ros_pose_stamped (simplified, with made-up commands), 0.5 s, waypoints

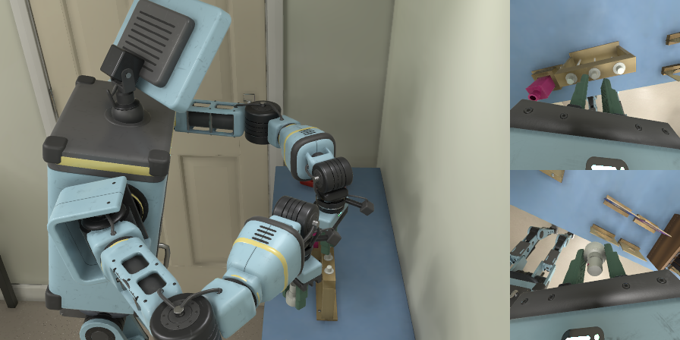R 378 -300 1080, 0 0 -100, 54 -84 0, 32. L 486 -94 1031, 0 0 -100, -55 -83 0, 23. Base. Camera 278 -1108 1931, 3 83 -55, 100 -5 -3
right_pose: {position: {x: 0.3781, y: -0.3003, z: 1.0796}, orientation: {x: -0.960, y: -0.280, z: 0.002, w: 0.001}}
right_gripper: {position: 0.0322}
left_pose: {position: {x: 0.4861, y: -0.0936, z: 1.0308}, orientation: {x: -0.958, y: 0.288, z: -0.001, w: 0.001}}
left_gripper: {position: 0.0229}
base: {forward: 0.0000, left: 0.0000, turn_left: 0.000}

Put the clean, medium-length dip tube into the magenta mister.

right_pose: {position: {x: 0.3781, y: -0.3000, z: 1.0797}, orientation: {x: -0.960, y: -0.280, z: 0.002, w: 0.001}}
right_gripper: {position: 0.0000}
left_pose: {position: {x: 0.4873, y: -0.0939, z: 1.0062}, orientation: {x: -0.958, y: 0.288, z: -0.001, w: 0.001}}
